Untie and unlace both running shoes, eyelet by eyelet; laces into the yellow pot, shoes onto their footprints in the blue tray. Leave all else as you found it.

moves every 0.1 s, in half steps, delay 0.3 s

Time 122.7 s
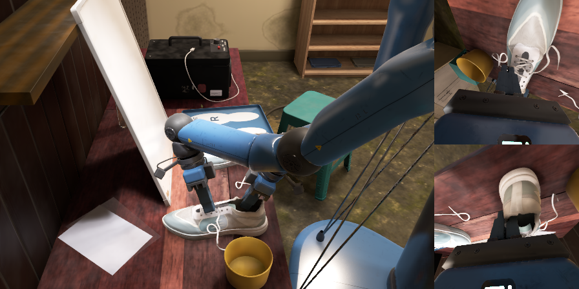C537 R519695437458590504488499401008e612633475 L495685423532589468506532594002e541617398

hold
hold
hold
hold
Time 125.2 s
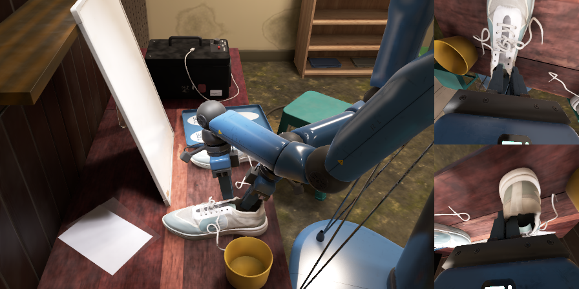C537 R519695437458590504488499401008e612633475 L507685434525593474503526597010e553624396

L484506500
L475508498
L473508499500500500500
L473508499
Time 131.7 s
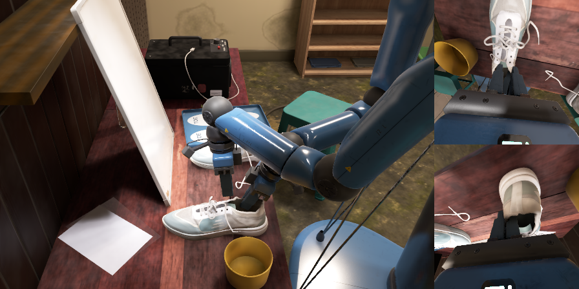C537 R519695437458590504488499401008e612633475 L507680434513598484502516599019e559627391

L498512500497500495491
L498522500491500488500
L498528500485500481500
L498528500481498480500
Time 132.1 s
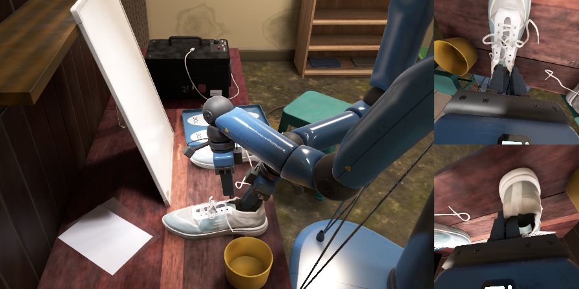C537 R519695437458590504488499401008e612633475 L507681434516597482502518598018e558627392

L496520501483498482500
L494512500488500485500
L485508498492500492500
L475508498
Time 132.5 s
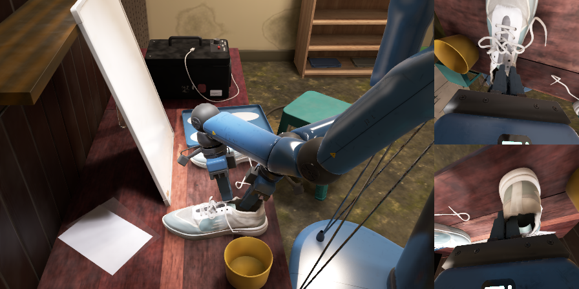C537 R519695437458590504488499401008e612633475 L507686434529591471505529596010e549621399

L471508499500500500500
L473508499
L484506500
L494506500
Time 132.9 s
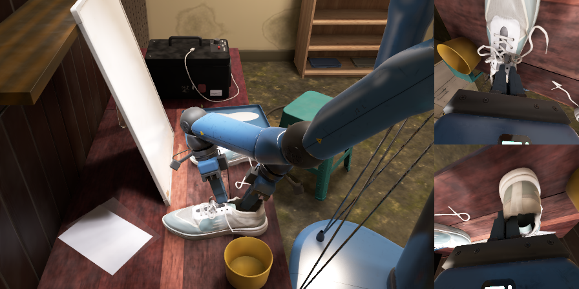C537 R519695437458590504488499401008e612633475 L502688434533589467506532594010e542615404

hold
L500502500
hold
hold
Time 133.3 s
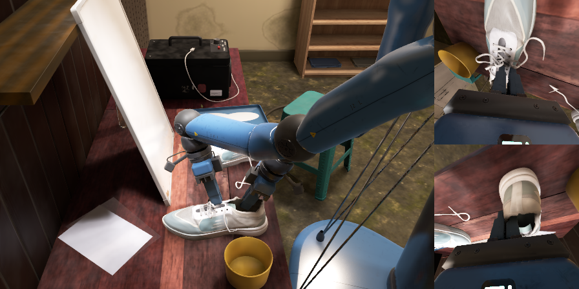C537 R519695437458590504488499401008e612633475 L500689434533589468506532594010e540613405

hold
L504498501
L508496500
hold
L502502500
hold
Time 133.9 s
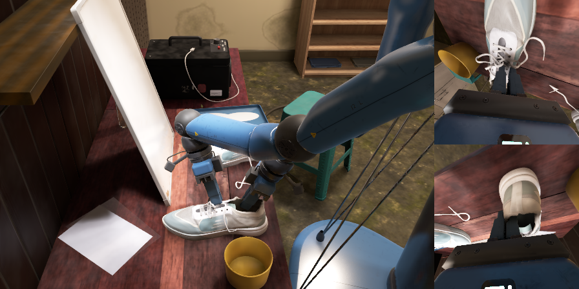C537 R519695437458590504488499401008e612633475 L501689434532589468506532594010e541614404

hold
L500502500500500500490
hold
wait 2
L500500500
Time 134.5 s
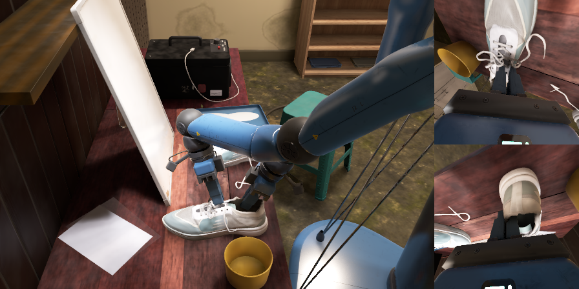C537 R519695437458590504488499401008e612633475 L501689434532589467506532594010e541615404

L494484491502500500500
L489468482505500503500
L491468480511500512500
L493474481518500520500
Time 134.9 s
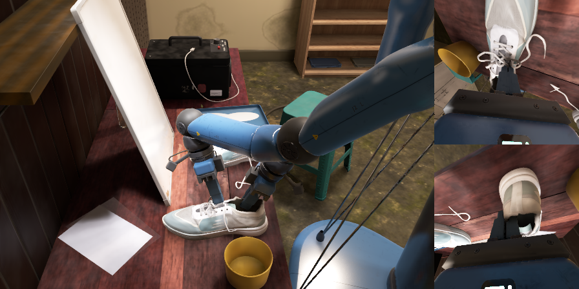C537 R519695437458590504488499401008e612633475 L501688433532589468506532594000e542615403

L492472477519500526500
L491462471519502528500
L486448462519502528500
L481440451518500529500
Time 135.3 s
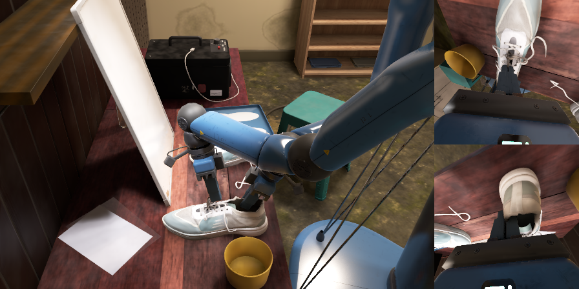C537 R519695437458590504488499401008e612633475 L499682429522595477503523597000e552624393

L479444439514500523500
L478462436508498515500
L481510443499496496500
L486556454492496477500
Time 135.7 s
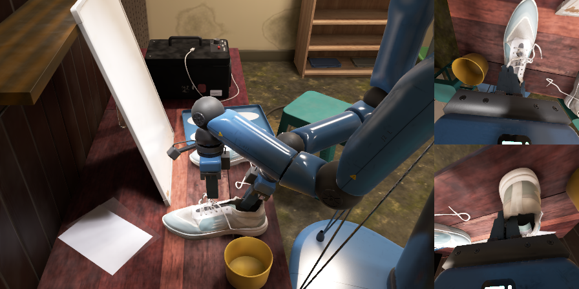C537 R519695437458591504488499401008e612633475 L496670420500600491500509600000e562630382

L489568464490498469500
L491558471490498469500
L495542481492498477500
L497526488496498484500
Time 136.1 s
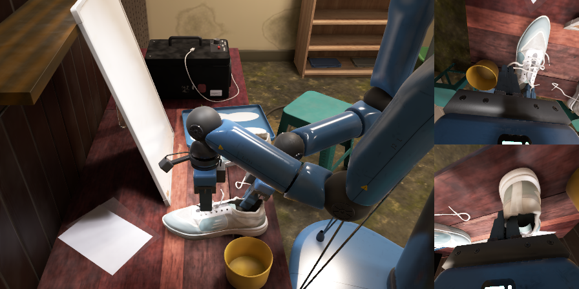C537 R519695437458590504488499401008e612633475 L492675408508599490498510599000e558629381

L499512494498498492500
hold
hold
hold
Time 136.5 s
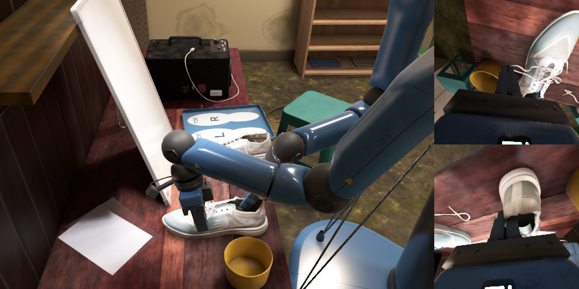C537 R519695437458590504488499401008e612633475 L491683404524596486499515599000e551626382

hold
hold
hold
hold
